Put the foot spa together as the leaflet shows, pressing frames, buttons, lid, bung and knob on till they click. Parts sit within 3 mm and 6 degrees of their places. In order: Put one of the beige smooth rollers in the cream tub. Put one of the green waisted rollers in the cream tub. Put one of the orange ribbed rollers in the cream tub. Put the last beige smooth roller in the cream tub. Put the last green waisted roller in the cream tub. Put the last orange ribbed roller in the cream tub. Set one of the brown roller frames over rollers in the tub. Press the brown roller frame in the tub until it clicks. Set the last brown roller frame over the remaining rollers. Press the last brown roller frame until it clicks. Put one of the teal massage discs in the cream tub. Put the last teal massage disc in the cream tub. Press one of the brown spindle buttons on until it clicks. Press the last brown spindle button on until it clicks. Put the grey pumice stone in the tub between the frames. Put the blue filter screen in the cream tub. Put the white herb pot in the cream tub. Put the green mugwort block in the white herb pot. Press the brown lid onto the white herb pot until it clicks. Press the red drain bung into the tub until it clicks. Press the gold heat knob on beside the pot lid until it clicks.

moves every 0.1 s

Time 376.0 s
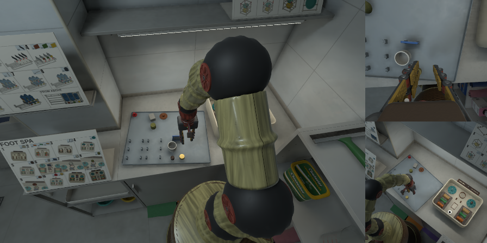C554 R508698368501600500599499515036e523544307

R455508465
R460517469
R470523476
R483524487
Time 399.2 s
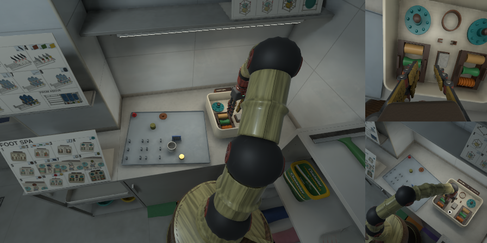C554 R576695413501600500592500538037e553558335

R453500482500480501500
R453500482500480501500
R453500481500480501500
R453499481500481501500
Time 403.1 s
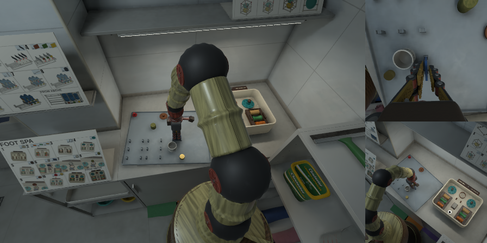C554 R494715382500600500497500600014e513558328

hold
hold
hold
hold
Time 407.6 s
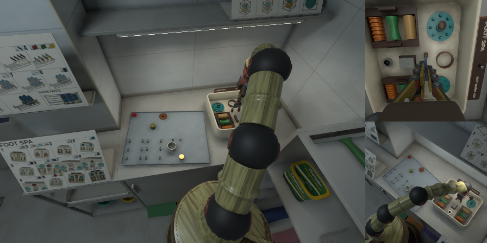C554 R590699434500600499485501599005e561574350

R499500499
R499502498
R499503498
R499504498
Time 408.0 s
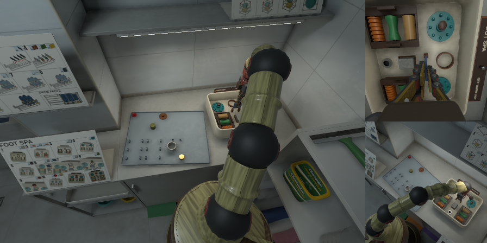C554 R590700434500600499485501599005e561574350

R499504498
R499504498
R499503498
R499504498
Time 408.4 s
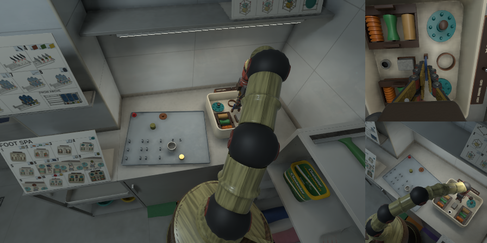C554 R590703434500600499485501599005e561575351

R500504498
R500504498
R500504498
R500504498
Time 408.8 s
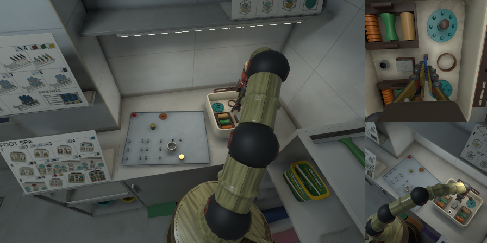C554 R590706434500600500485500599005e562577351

R500504498
R500504498
R499505498
R499504498
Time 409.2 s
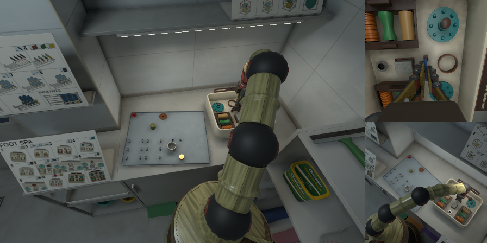C554 R590708434500600500485500599005e562578352

R500502498
hold
R500499498
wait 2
R500498498500500500510
R500498498500500500508
hold
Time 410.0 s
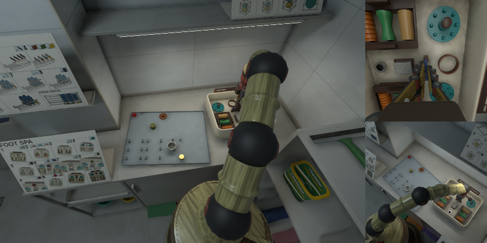C554 R590709434500600500485500599005e562578352

hold
hold
hold
hold
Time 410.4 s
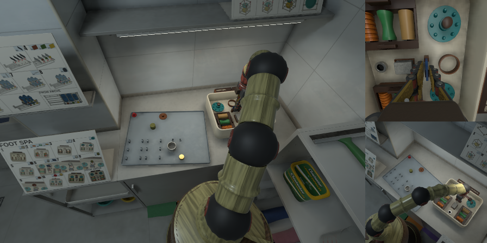C554 R590709434500600499485501599014e562579352

hold
R499492499
R499482499
R494470496500501500540
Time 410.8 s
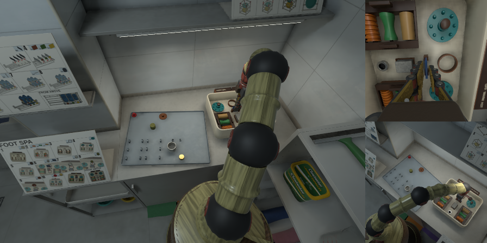C554 R590707434500600500485500599014e562577351

R485462489500503500540
R472466481500506500540
R460479473500508500540
R452494468499510500540
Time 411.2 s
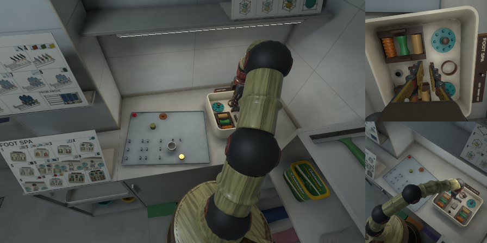C554 R579695428500600500493500600015e555566344

R450499467499511500540
R451500468499511501540
R451500468499511501536
R451501467500511501500
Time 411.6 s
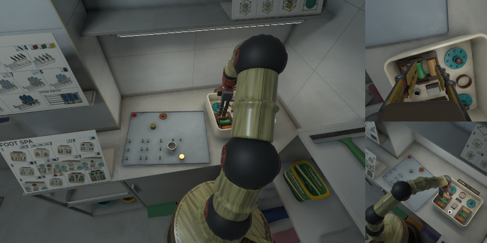C554 R557695413501600500510500599051e546558335

R450500467500510501500
R450500467499510501500
R451500468499511501500
R451501468499511501500
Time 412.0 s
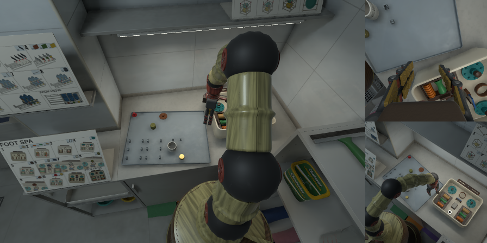C554 R537696401500600500525500597065e537552328

R451501467500510501500
R450500467500510501500
R450500467499511501500
R450500468499511501500
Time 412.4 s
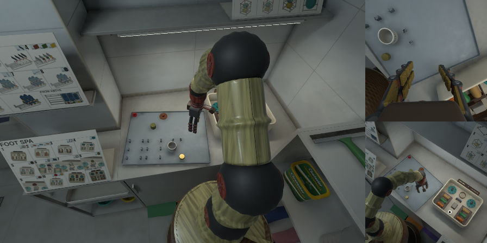C554 R517697388501600500540500592065e528548320

R450500468500511501500
R450501468500510501500
R451503467499510501500
R455510470499510501500
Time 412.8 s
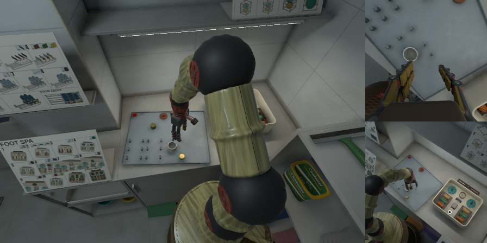C554 R497698375501600500553500585065e520547314

R461522475499508501500
R473528483499506502500
R486528491
R496518498
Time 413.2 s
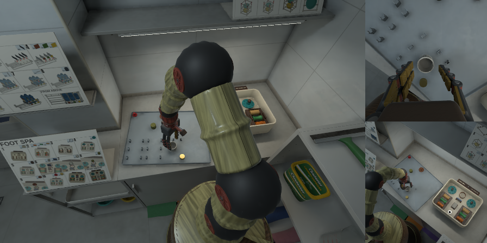C554 R488709369500600499559500581065e513551316

R500508499500500501500
hold
R501498499
hold
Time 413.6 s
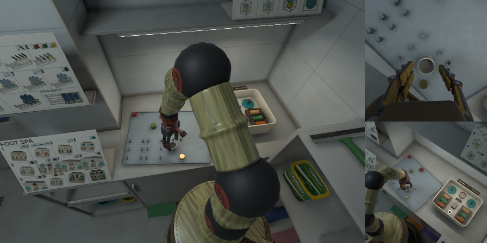C554 R488710369500600499559501581065e512552318

hold
hold
R502499501
hold
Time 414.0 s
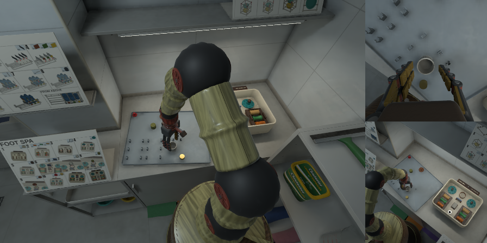C554 R488710369500600499559501581065e512552318

hold
hold
R500504499
R500510498
R500514498
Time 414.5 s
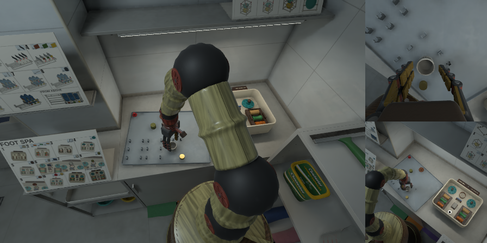C554 R488711369500600499559501581065e511554319

R500514499
R501512499
R501509499
hold
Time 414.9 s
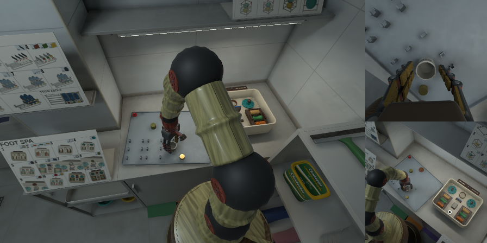C554 R488718368500600499559501581065e510557322

R501500499
hold
R501499499500500500477
hold
hold
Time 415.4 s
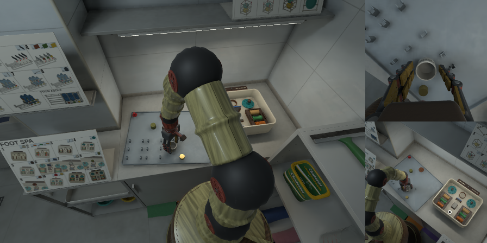C554 R488718368500600499559501581065e509557323

R501498500
hold
hold
hold
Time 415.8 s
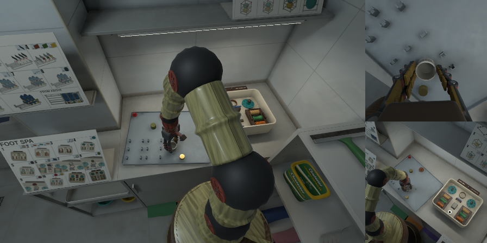C554 R488718368500600499559501581053e510557323

hold
hold
R501499499500500500492
hold
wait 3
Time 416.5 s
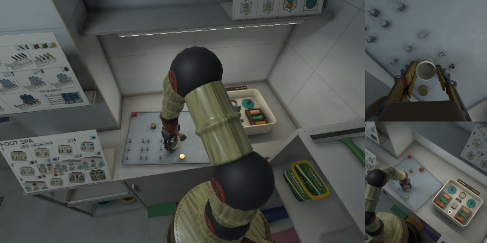C554 R488718368500600499559501581049e510557323

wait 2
R500489500
R501477500
R502461502
R507453503500501500500
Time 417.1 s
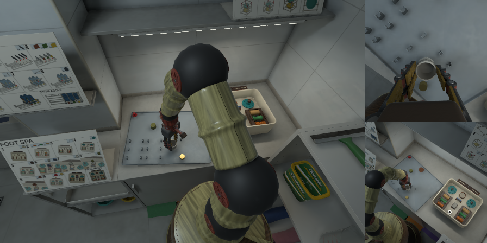C554 R488710368500600499559501581049e512552317

R516451511500503500500
R526458520499504500500
R536471529499506500500
R542484535499507499500
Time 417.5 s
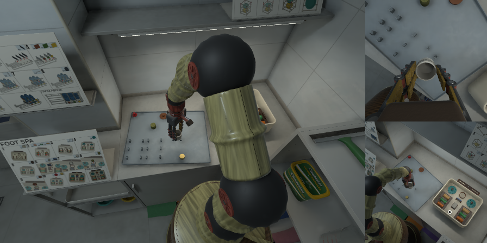C554 R497694377499600499563501577049e520545312

R546493536500508499500
R546495537501508499500
R546496535501508499500
R546496535500508499500
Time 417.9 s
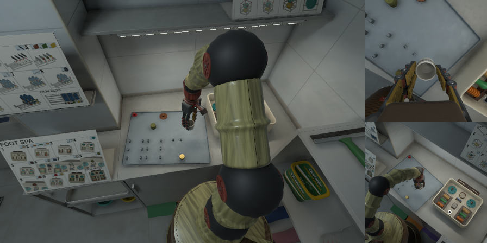C554 R512692389499600499571502571049e527547319

R546496536500508499500
R546496537501507499500
R546497536501507499500
R545497535501508499500
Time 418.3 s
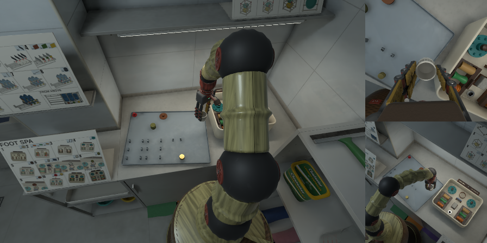C554 R533691406499600498578502562049e534551328

R545496535501508499500
R545496535501508498500
R545496536501508499500
R545496535500508499500
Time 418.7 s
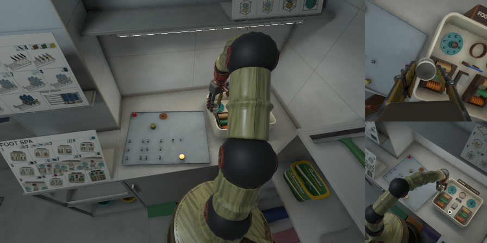C554 R551690420499600499585501553049e542557337

R545496535501508499500
R545496535501507499500
R544496534501507499500
R544496534501508499500
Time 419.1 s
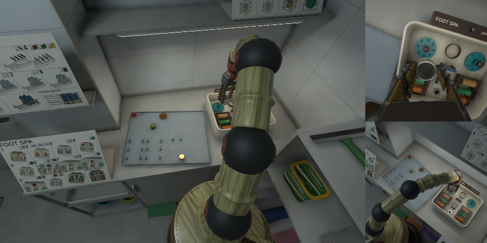C554 R567689433499600498589501545049e550566347

R543502534501508499500
R540510532501507499500
R531525525501505499500
R520535516501504499500
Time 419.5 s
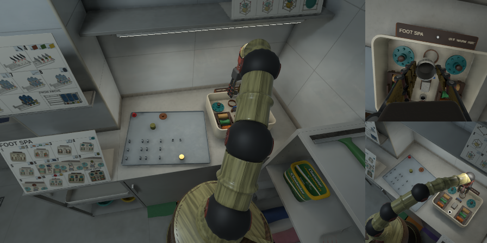C554 R585693448500600498594501535049e559580357

R509535506
R502525501
R499511498
hold
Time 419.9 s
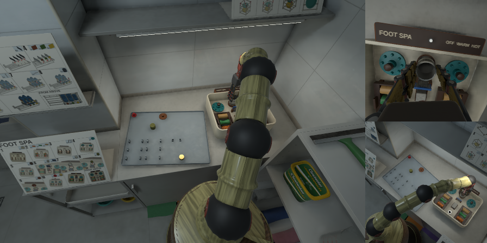C554 R587705450500600498594500533049e560587360

hold
R500499499
hold
R500501499
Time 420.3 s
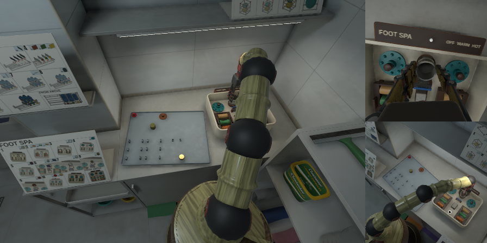C554 R588705450500600499594500533049e561588360

R499502499501500500500
R499504499
R500504499
R500504499
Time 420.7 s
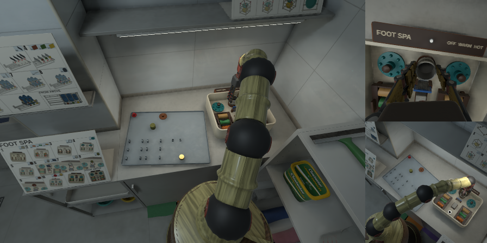C554 R588707450500600499594500533049e561589361

R500504498
R500504498
R500504498
R500505499
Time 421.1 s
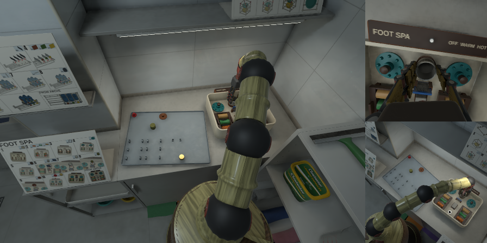C554 R588709451500600499594500533049e561590362

R500506499
R500509499
R500510499
R500499500
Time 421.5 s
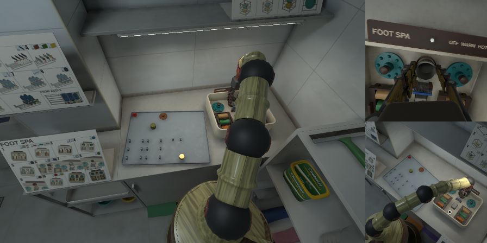C554 R588710452501600500594499533049e562591363

R500498500
hold
hold
hold
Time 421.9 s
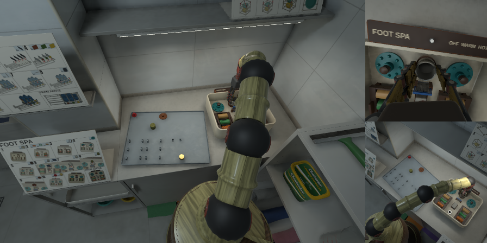C554 R588710451500600499594500533049e561590362

hold
hold
R500499499
hold
R500500498
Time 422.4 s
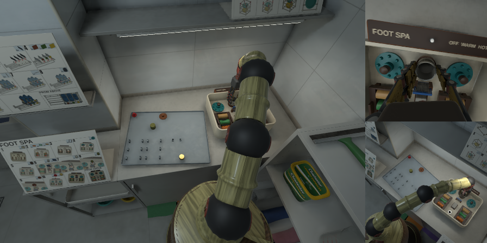C554 R588710451500600499594500533049e561590362

hold
R500501498
R500502498
R500504498
R500506498
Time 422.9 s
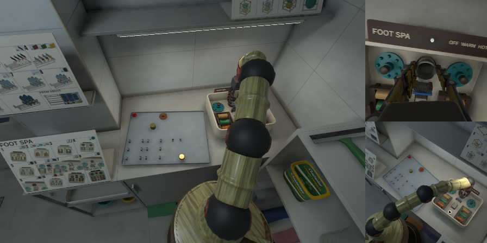C554 R588710451500600500594500533049e561590362

R500508499
hold
R500499498
hold
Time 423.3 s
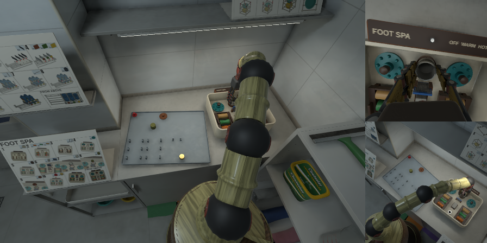C554 R588710451501600500594500533049e561590363

hold
R500499498
hold
hold
R500499497
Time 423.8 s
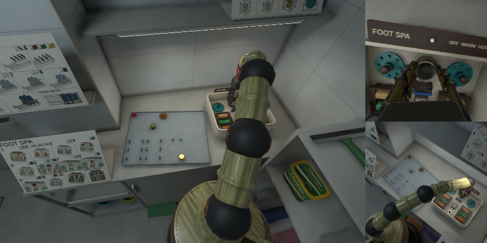C554 R588710450500600499594500533049e561590362

hold
R500500497
R500500497499500501500
R500501497
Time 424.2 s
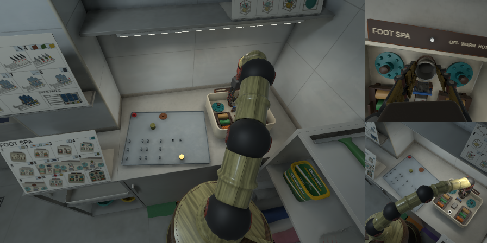C554 R588710450500600499594500533049e561590361

R500501497
R500500497
R500500497
R500503498
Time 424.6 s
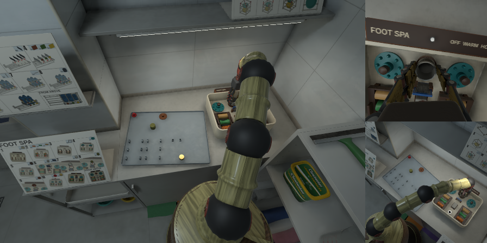C554 R588711450499600499594501533049e561590361

R500503498
R500501498
hold
hold
R500499498500500499510
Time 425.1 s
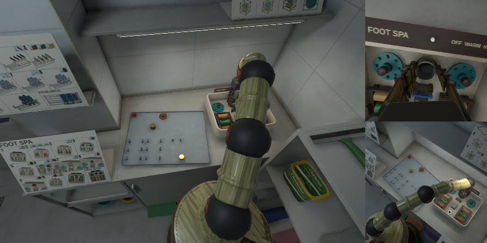C554 R588712450499600499594501533049e562591362

hold
hold
hold
hold
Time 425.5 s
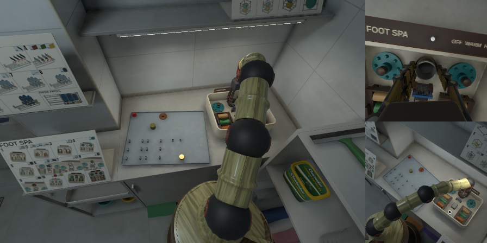C554 R588713450500600499594501533056e561591362

hold
R499492499
R499483498
R496471497
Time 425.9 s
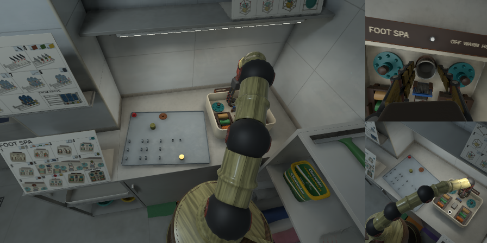C554 R587710449500600499594501533059e561590361

R490460495
R478458492500501500488
R464465487
R453479483500502500500
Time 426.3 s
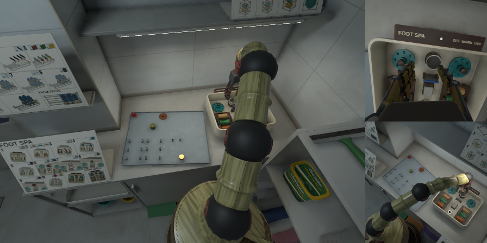C554 R579696447500600499595500532059e555578356

R448491482500502500500
R447499481499502501500
R447502481499502501500
R447502481499503501500
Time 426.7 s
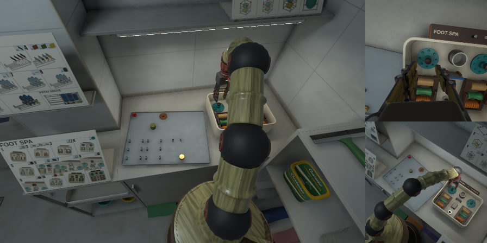C554 R558694440500600499596500529047e545570351

R447501480
R446500480500502501500
R446500480500502501500
R446501481500502501500
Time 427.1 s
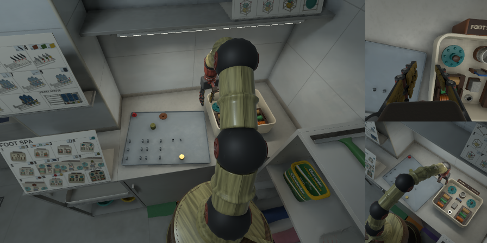C554 R536695433500600499597500526047e535565346

R447502481500502501500
R447501482500502501500
R447501481500502500500
R446501480500502500500
